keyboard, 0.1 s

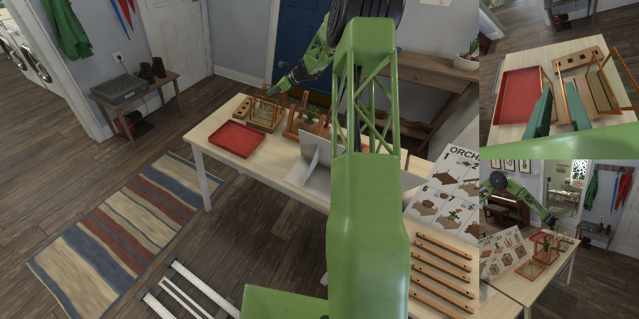R 149 576 1015, -64 69 35, 48 0 88, 25. Base. Camera 1557, 0 72 69, 100 0 0

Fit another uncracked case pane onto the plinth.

> a3 f11 w1
